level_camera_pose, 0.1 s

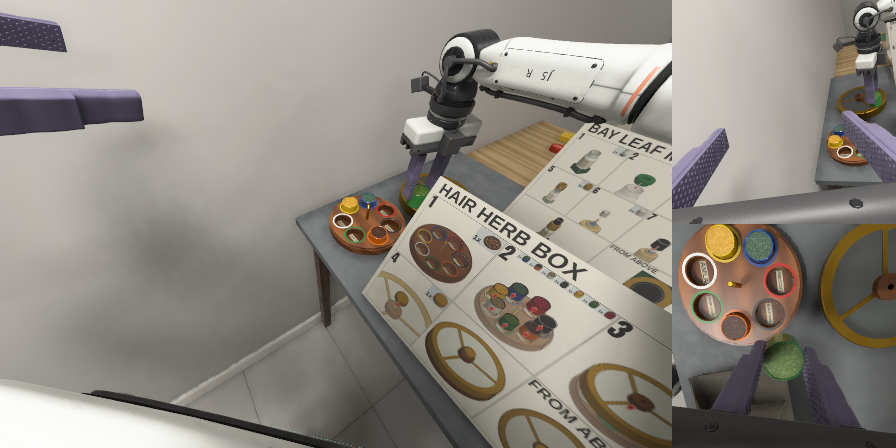R 187 354 427, -2 100 6, 96 0 29, 42. L -237 68 259, 53 29 79, 76 25 -60, 128. Base. Camera 517, 0 74 67, 100 0 0
R547588357498600506596500529042 L441517315553529579576525440128 B500500500

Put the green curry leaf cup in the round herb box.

R532593357498600506591500542032
